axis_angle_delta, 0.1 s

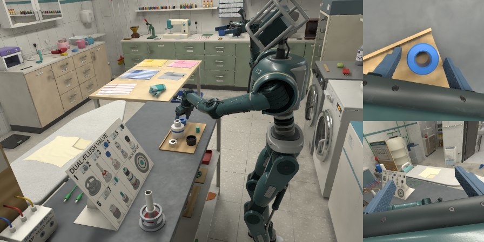R 339 -268 572, 84 55 -7, 55 -84 3, 110. L 569 -151 45, 30 -22 -93, -59 -81 0, 78. Base. Camera 125 1288 817, 26 -85 -46, -96 -27 -6

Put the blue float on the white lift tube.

right position: 0.0 0.0 0.0
left position: 0.0 0.0 -0.8; rotation: -0.29 -0.95 -0.10 0.1
base: 0.0 0.0 0.0
